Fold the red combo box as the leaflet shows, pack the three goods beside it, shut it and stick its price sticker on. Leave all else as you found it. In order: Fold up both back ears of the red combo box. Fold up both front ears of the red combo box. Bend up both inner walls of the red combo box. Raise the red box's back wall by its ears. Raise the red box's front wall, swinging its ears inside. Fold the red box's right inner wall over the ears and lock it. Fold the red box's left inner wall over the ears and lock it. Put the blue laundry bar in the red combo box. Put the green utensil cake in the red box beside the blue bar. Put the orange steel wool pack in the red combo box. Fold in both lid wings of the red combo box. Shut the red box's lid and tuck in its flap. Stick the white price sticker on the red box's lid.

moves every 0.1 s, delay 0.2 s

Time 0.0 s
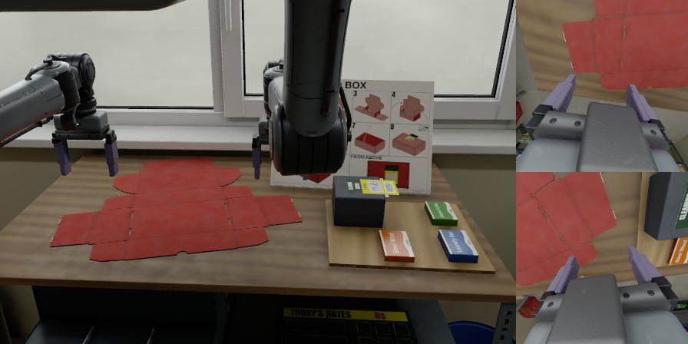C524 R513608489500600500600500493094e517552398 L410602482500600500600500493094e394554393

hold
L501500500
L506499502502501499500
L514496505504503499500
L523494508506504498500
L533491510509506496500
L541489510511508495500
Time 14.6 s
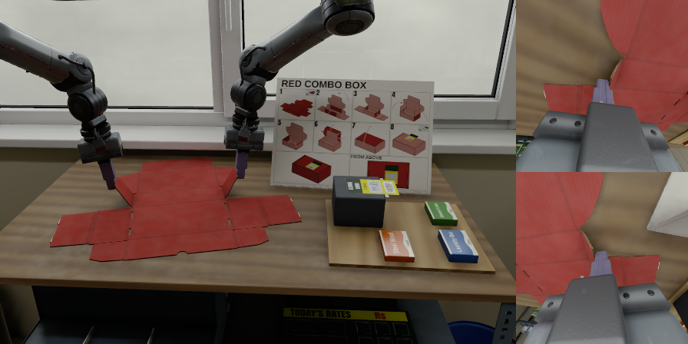C524 R486627532486599497598514517000e545519493 L410627518514599502597486517000e368518463

R477503497499500505500 L523502503501500495500
R478507497499500504500 L521507503501500496500
R480510497500500503500 L521510503
R482513497500500503500 L518514502500500498500
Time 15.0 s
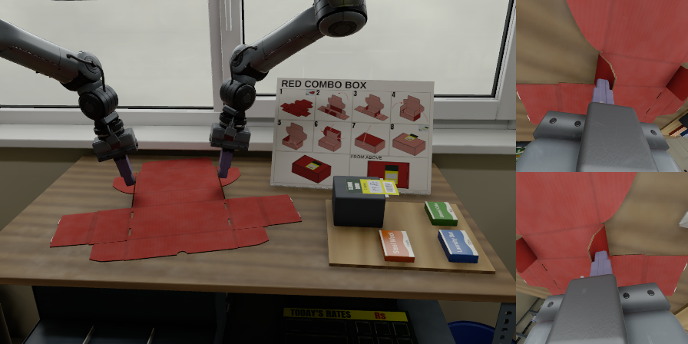C524 R476626530478598496596522517000e541520493 L421626520522597504596478517000e371520464

R485516497 L515516502500500498500
R489516498 L510516501
R493515498500500498500 L507514501500500502500
R496513499501500495500 L505513501500500505500
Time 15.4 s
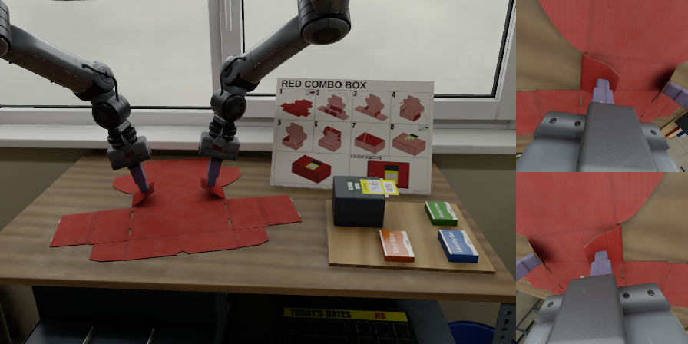C524 R468632528475597495595525517000e533523492 L429632521525597504595475517000e379523465

R497510499501500492500 L503510501499500507500
R498507500501500492500 L502507500499500508500
R499504500502500494500 L501504500499500507500
R499504500501500497500 L501504500
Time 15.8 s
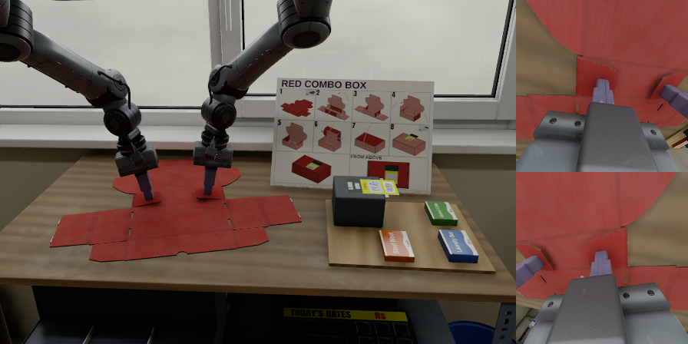C524 R466637528484599496597517517000e523524491 L430637522517599503597483517000e388525467

R499503500 L501503500
R502496500500500505500 L498496499501500495500
R505487501499500509500 L494487499502500491500
R512480502499500506500 L488480498e463492495
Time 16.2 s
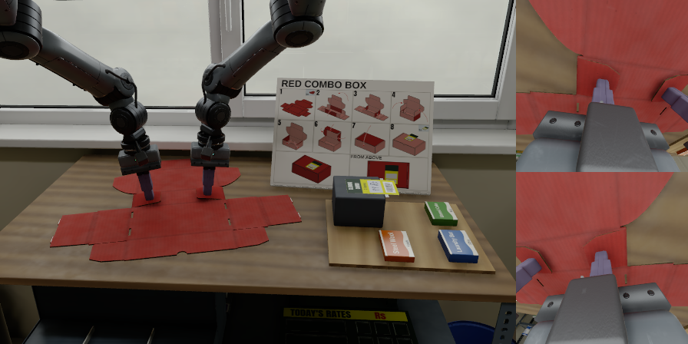C524 R466637528487599497598513517000e520524491 L430637522513599502598487517000e392524469

R516479503 L483479498
R522483504500500499500e525489505 L479483498500500501500
R525488504500500496500e519489505 L475488496499500503500
R527493504501500494500e513492504 L473494496499500506500
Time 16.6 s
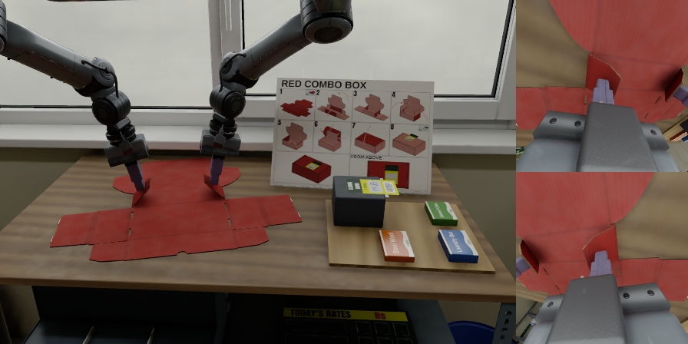C524 R472629529480598497596520517000e535522492 L424629521519598504596480517000e377522466

R529498502501500492500 L472498494499500508500
R532501492501500490500 L473501483498500510500
R531503479501500490500 L475502471498500510500
R528505466501500493500 L483504459499500507500
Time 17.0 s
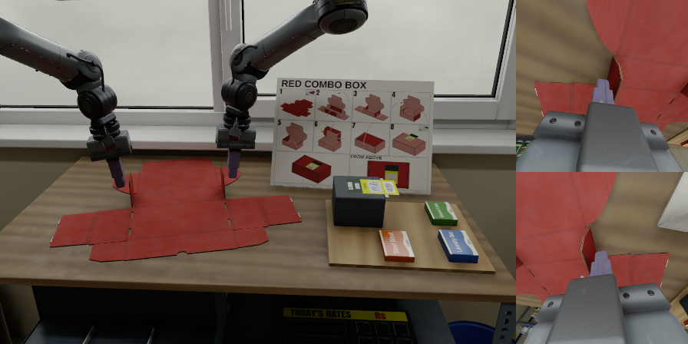C524 R485626531490600498598510517000e541518494 L412626518510600502598490518000e370519464

R522505458501500496500 L491506453499500504500
R518506453500500498500e530503485 L497506450e478503479
R515506452e528502485 L499506450e478502478
R514505452 L499506450e480503476
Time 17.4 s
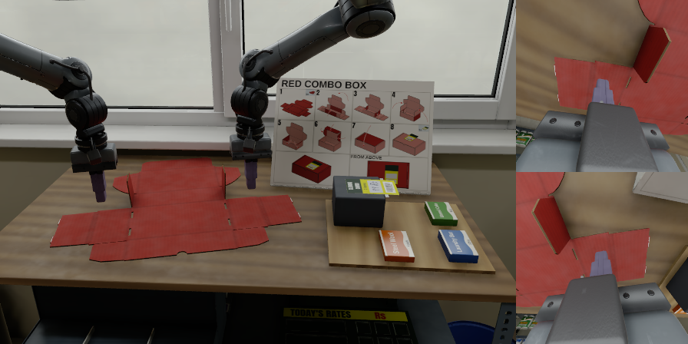C524 R496628515500600500598500518000e553520490 L407628499500600500598500518000e361520456

R515506451 L500506449e482503475
R515506452 L500506450e484503476
R514507456 L500507454e487503478
R510512467 L500512465
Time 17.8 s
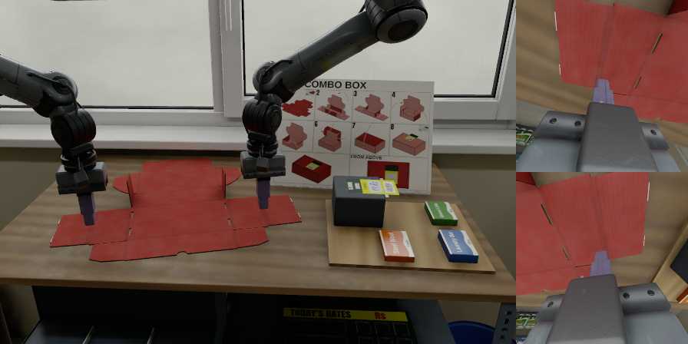C524 R504631494500600500598500517000e565521483 L407631476500600500598500518000e352521446

R505516479 L501516479
R502515491 L500515491
R500512498 L500512498
R500508501 L500508501
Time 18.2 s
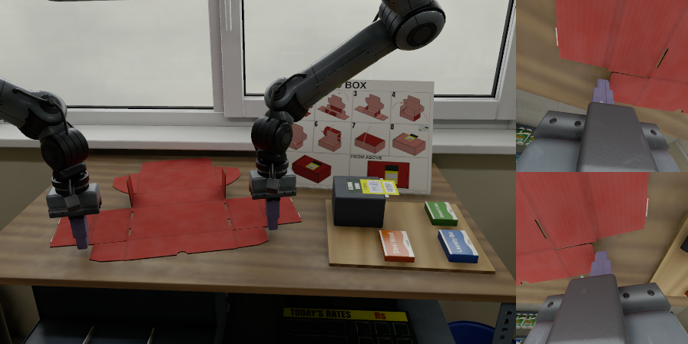C524 R508636481500600500598500518000e571523476 L407636463500600500598500518000e349523438

R500505500 L500505501
R501503500 L500503500
R500502500 L500502500
L500502500
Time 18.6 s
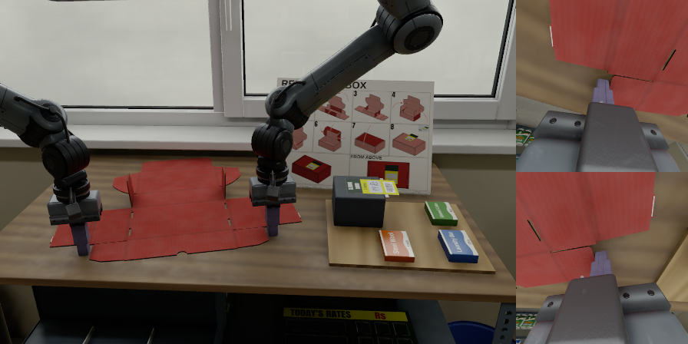C524 R508639481500600500598500518000e570524476 L407639463500600500598500518000e351524437

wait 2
R498501499 L502501499
R495501498 L505501498
R492501498 L508501499500500500500
R492500498 L506500500
R494497499 L506498500
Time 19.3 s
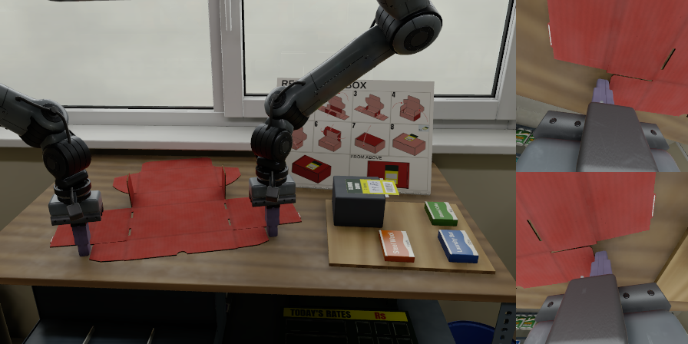C524 R507639480500600500598500517000e569525476 L409639463500600500598500518000e351525438

R494494499 L506494500
R493490500 L506489501
R492487500 L506487502
R491485500 L508485502
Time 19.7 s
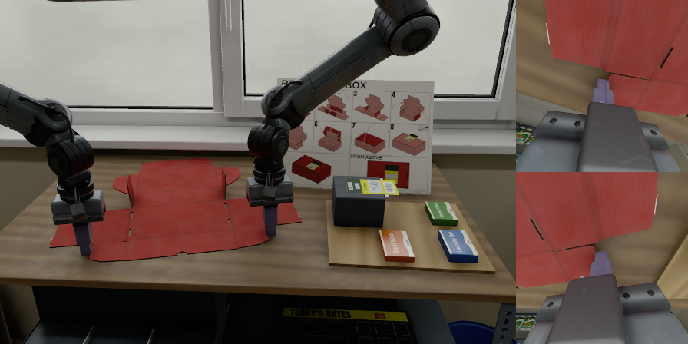C524 R507638480501600500598499518000e569525476 L409638462499600500598501518000e352525438

R490484499 L510484502e499495505
R489485499 L512485502
R489487499 L512488502
R496493500e501496504 L505494501
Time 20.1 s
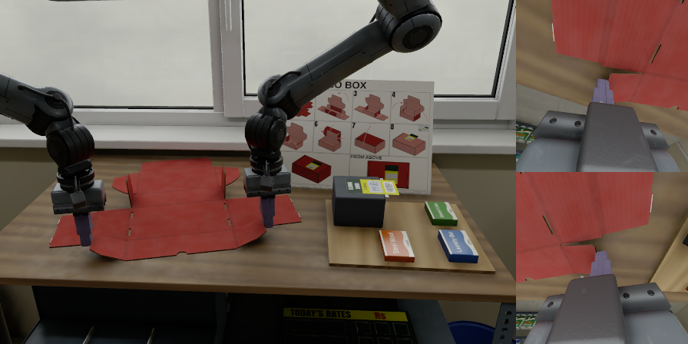C524 R505632480501600500598499518000e570524477 L410632463498600500598502518000e350523439

R504501501 L497501500
R511514502 L490514499
R512523501 L487523498
R507522501 L492522498
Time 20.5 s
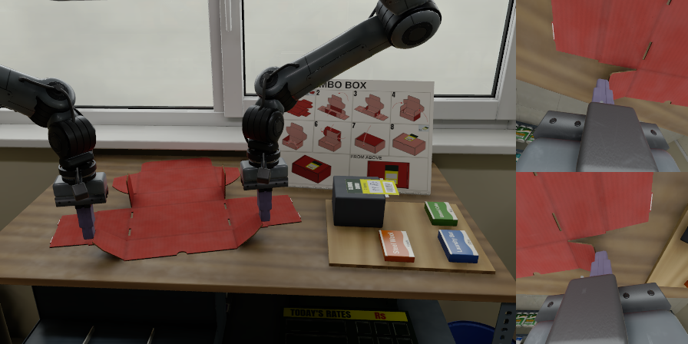C524 R504629480500600500598500518000e570522478 L411629463500600500598500518000e350522439

R501516501 L499516499
R496508500 L505508501
R493501499 L508501501
R493493500500500502500 L507493501500500498500
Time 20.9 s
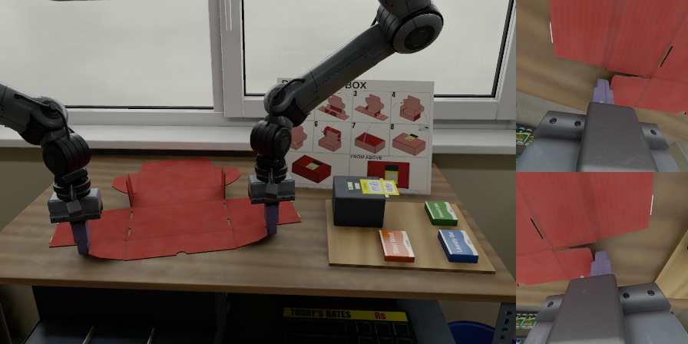C524 R507638480500600500598500518000e570525476 L408638462500600500598500518000e351525437

R491486499500500505500 L509486502501500496500e493493501
R487482499499500506500 L512482502501500494500e491491501
R483480498499500507500 L516480503501500493500
R479480497499500508500 L521480504501500492500
